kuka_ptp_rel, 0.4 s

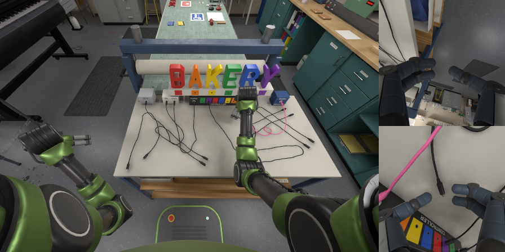R joints 4 25 94 -14 -80 -155, 661 -282 31, 4 6 -100, -86 51 0, 32, tips 0 -25 129, 12 24 131, -12 24 130. L joints 43 7 134 -11 -104 -120, 424 488 116, 48 -12 -87, -10 98 -19, 21, tips 0 20 130, 12 -18 131, -12 -18 131. Torso joints 528. Base. Head 0 55. Camera 106 1 702, 57 0 -82, 0 -100 0

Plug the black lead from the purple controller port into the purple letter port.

R: PTP_REL {A1 1.00, A2 -0.72, A3 -1.41, A4 4.98, A5 3.67, A6 -7.54}
R: GRIP(21.0)
R: SET_thumb({thumb_x 0.0, thumb_y 5.1, thumb_z 0.1})
R: SET_index({index_x 0.0, index_y -5.1, index_z 0.1})
R: SET_middle({middle_x 0.0, middle_y -5.1, middle_z 0.1})
L: GRIP(20.5)
